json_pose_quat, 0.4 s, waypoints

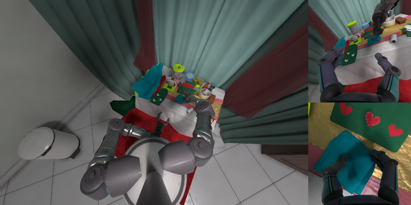R 437 -398 14, 48 -16 -86, -19 -98 8, 39, tips 0 -26 96, 8 25 97, -8 25 96. L 262 -145 166, 76 -62 -19, -62 -62 -47, 57, tips 0 34 96, 8 -34 96, -8 -34 97. Camera 42 -16 822, 46 -12 -88, -25 -97 0
{"right": {"position": [0.437, -0.398, 0.014], "rotation": [0.063, 0.961, -0.083, 0.255], "gripper": 0.039, "thumb": [0.000, -0.026, 0.096], "index": [0.008, 0.025, 0.097], "middle": [-0.008, 0.025, 0.096]}, "left": {"position": [0.262, -0.145, 0.166], "rotation": [0.058, 0.639, -0.429, 0.635], "gripper": 0.057, "thumb": [0.000, 0.034, 0.096], "index": [0.008, -0.034, 0.096], "middle": [-0.008, -0.034, 0.097]}}

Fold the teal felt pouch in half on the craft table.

{"right": {"position": [0.435, -0.393, 0.019], "rotation": [0.134, 0.955, -0.115, 0.240], "gripper": 0.000, "thumb": [0.000, -0.001, 0.088], "index": [0.008, 0.004, 0.092], "middle": [-0.008, 0.004, 0.092]}, "left": {"position": [0.263, -0.146, 0.166], "gripper": 0.056, "middle": [-0.008, -0.033, 0.097]}}
